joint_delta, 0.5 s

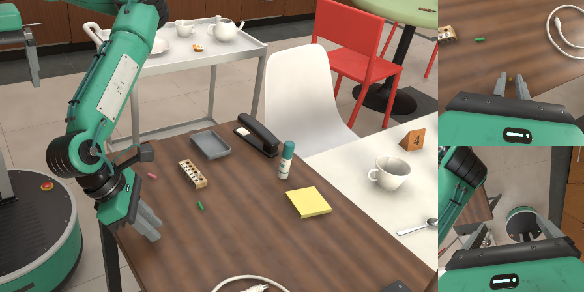R joints 112 2 -96 77 -67 90 -106, 569 104 1058, 0 0 -100, 0 -100 0, 110. L joints 94 26 -118 74 65 -79 -64, 756 294 809, 29 52 -81, 87 -49 0, 21. Torso joints 553. Camera 1239 84 1386, -66 47 -58, 52 85 8

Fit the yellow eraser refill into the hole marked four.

L500500500499500501499479
